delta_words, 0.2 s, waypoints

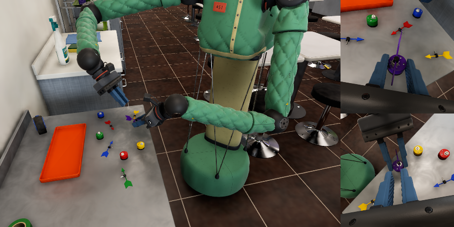R -187 483 778, 60 75 -26, -40 0 -92, 13. L -135 571 759, -76 58 29, 36 0 93, 29. Camera 639, 0 57 82, 100 0 0

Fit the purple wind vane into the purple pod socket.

R left 1 up 2 tipaway 0 L right 1 down 17 away 1 ccw 7 close 28
